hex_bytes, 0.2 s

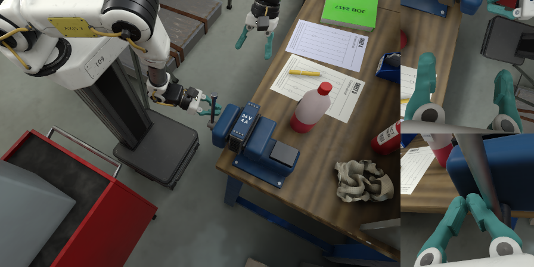R 13 650 401, 92 32 -23, -24 0 -97, 0. L 117 493 497, -19 93 -33, -87 0 49, 72. Camera 762, -6 90 44, 100 6 0

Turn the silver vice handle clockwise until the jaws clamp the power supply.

7A9A2878B7FE800801FFF80E8008047FF800802000
